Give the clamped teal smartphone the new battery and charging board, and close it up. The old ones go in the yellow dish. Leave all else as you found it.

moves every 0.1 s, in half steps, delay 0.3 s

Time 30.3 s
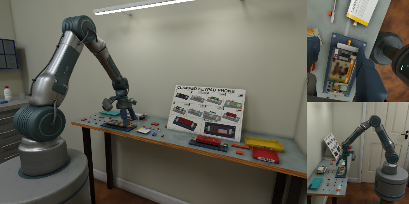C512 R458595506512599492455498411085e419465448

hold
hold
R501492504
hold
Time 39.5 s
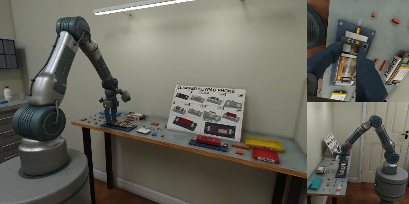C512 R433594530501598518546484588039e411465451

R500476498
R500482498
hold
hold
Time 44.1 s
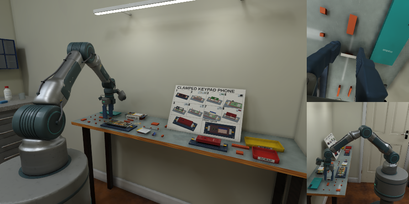C512 R417599568497599510546492588045e407487478

R501476498
R500486498
hold
hold
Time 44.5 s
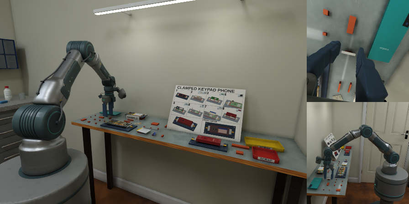C512 R418595568497599510546492588045e407485477

hold
R511478485500500500535
R522462472498500500500
R540466451496500499500
R552488436494500499500
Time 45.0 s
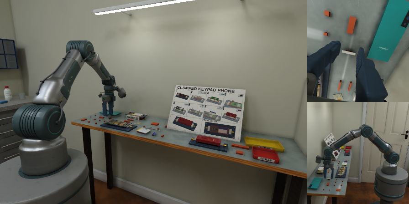C512 R418594568497599510546492588045e407485477

R557498429494498499500
R559498428494498499500
R557496429494500499500
R557496429492500500500
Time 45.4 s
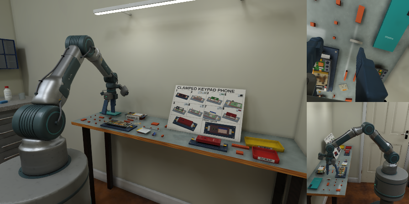C512 R423589561498600508546494588080e410479471

R557496429492498500500
R557498429494498499500
R557498429493500498500
R555500431493500498500
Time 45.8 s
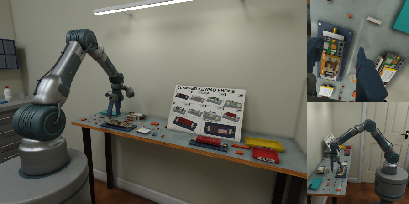C512 R437589544498600503546498589080e415474464

R541512449494500499500
R523522470
R509518487
hold
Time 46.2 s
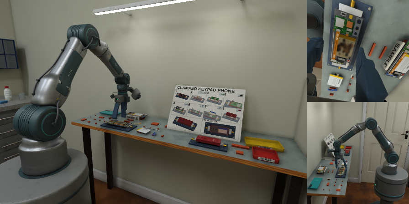C512 R450589530498600499545502589080e419470457

hold
hold
hold
hold
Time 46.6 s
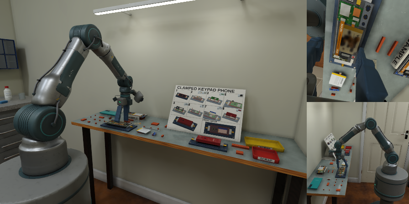C512 R453593526498600498545503589080e422471457

R498498499
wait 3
R498502499500498500500
R498506499
R498510499
R500508498
R499506496
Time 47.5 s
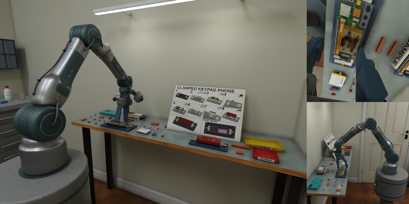C512 R453593526498600497545503589080e421471457

R496500493
R496498491
R496498493
R496498493
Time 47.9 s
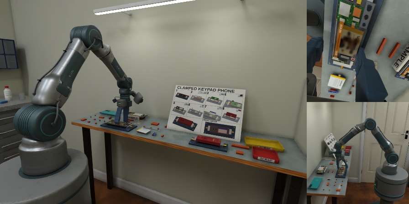C512 R453595526498600497544503590080e422472458

R496496493
R496494493
hold
hold
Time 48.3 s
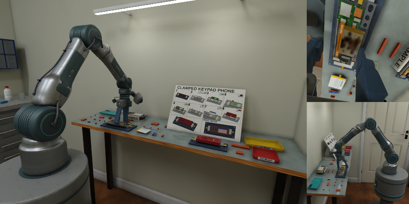C512 R452595525498600498544503590080e421471457

R496498493
hold
hold
R499500496
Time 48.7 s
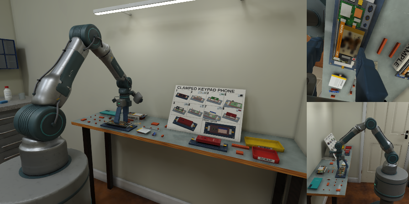C512 R452594525499600498544502590080e421471457

R500500502
R500500502
R500500500
R499500496
R497500495
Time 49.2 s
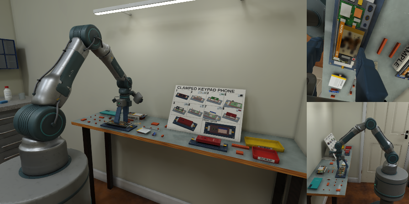C512 R452595525498600498544503590080e421471457

R497494495
R497488495
R498486492
R498486492
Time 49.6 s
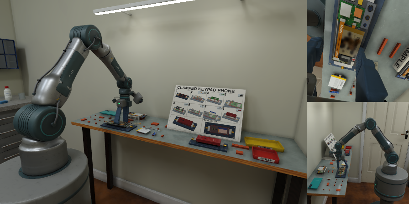C512 R452595525498600498544503590080e422471458

R501490494498506500500
R504494493498512500500
R506498492500516500500
R506500492500516500500
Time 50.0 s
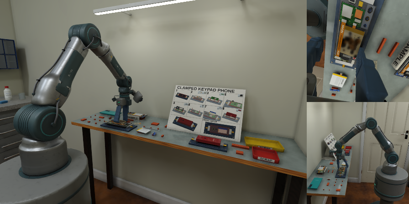C512 R452593525498600498545503589080e421470456

R507500494498516500500
R507500496498512500500
R506500499500508500500
R505498503
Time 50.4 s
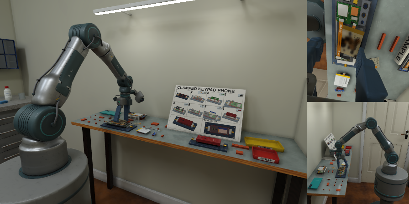C512 R454592524498600498554503584080e422470456

R503484505500500500500
R502472501
R500474500
hold
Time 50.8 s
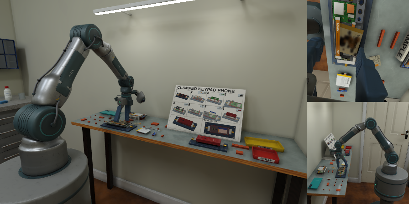C512 R455592525498600498559503581080e422471456

hold
hold
R503500477502492500505
R506502457502486500500
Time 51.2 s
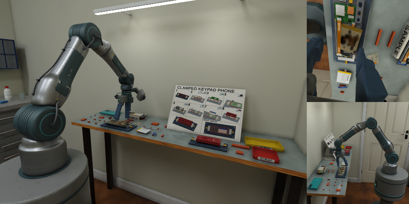C512 R455589525498600498558503581080e422470455

R508502449503482497500
R509504451503482497500
R506508457502486500500
R505512470502490500500
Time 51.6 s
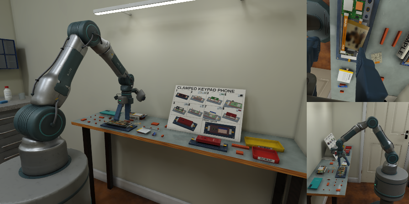C512 R456589520498600499553502585085e422468453

R503510485
hold
hold
hold
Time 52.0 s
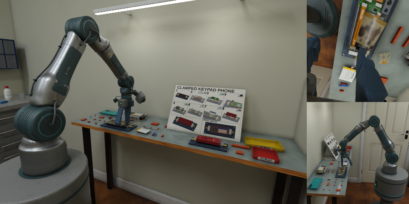C512 R458591513499600501545500590085e422465448

R497506495
R496512491
R495510489498502500500
R498502490500506500500
R496498493500508500500
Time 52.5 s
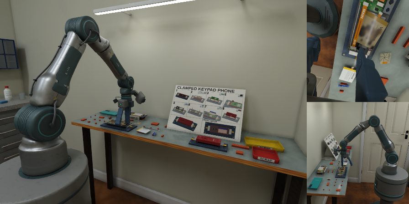C512 R458593512500600501544500590085e422465448

R496496493500508500500
hold
hold
R500498498
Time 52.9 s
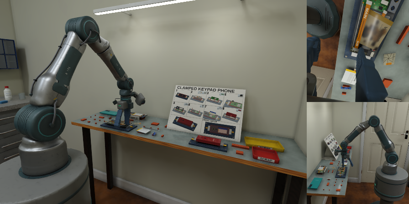C512 R457594510499600500547500588085e422465448

hold
R500498498500502500500
R497498497500508500500
R496498493500512500500
R496496491500516500500
R496496491500516500500
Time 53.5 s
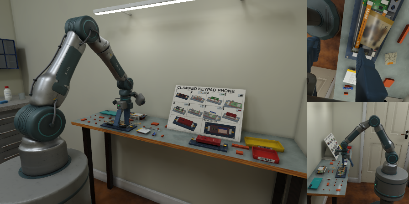C512 R457594510499600500549500587085e422465447

R496498491500516500500
R494498491500516500500
R494498491500516500500
R494496493500516498500
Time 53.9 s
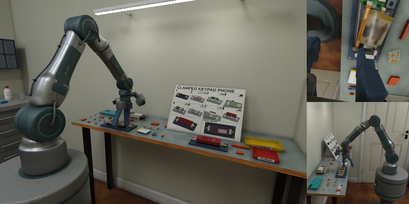C512 R456594508499600500558501581085e422465447

R499494496
R502488501
R502478501
R502468500
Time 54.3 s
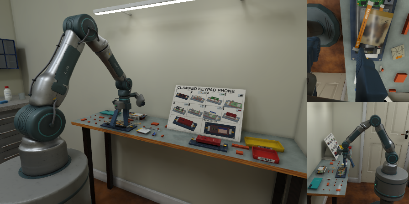C512 R455594507500600500568500574085e421464446

R500476498
hold
hold
R500498500
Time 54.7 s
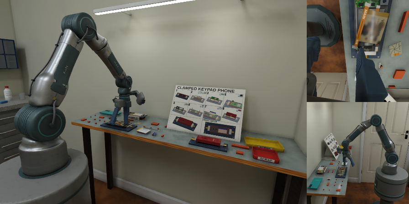C512 R456590507500600500568500573085e420463444

R500496500500496500460
R498494500500470500460
R496494501500440500460
R497492503500426502460
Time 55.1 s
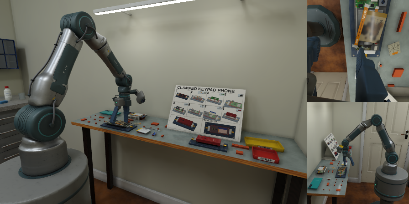C512 R456589507500600500568500573085e420463443

R499492502500424502469
R499492502500424500500
R497492503500424500500
R496492501500424500500
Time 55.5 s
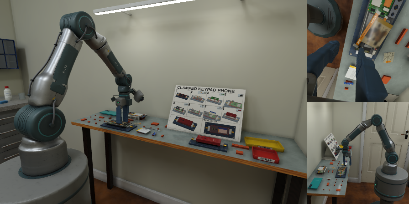C512 R455588508500600500538500592045e419462443

R498494500500422502500
R498494500500422502500
R498494500499424502500
R496494499497424503500
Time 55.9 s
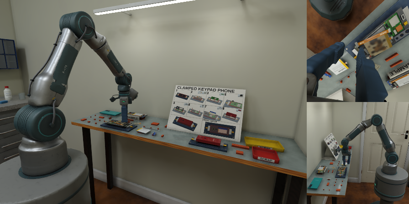C512 R455587509500600500483500599030e419462443

R495496497497424503500
R497498495495424503500
R496496493495424505500
R496498493493424506500
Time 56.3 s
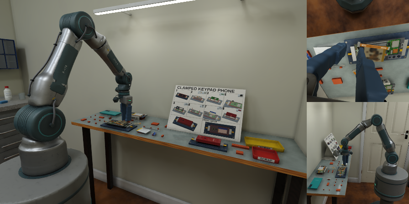C512 R455586509499600498432500573030e419462444

R498498490491426506500
R497500486489426507500
R496502484487426507500
R496502484485424508500
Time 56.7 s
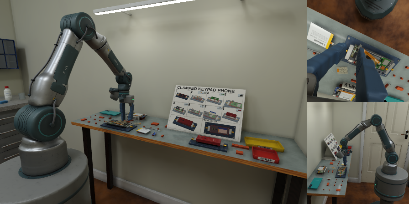C512 R454586508498600494403500525030e419463445

R496502484485426508500
R498502482485426508500
R498504482487430507500
R497516488489448505500
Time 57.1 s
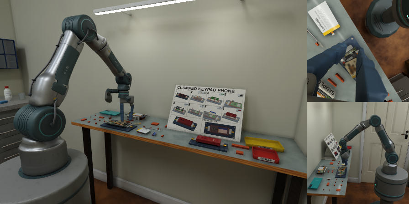C512 R454587505499599484405494471030e419464447

R498524492492470502500
R499518496496486501500
hold
hold
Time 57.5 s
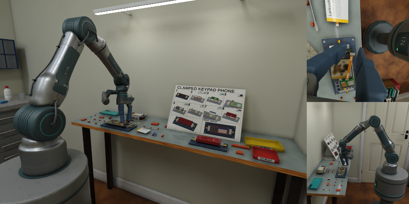C512 R453589502504597476430486430030e419466450

hold
R502502500502500500490
R502508500
R501510498500500502500
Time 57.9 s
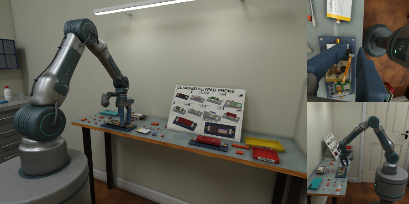C512 R453591502505597475434484426030e419467452

R501510498
R501510498
R500508498
R500504500
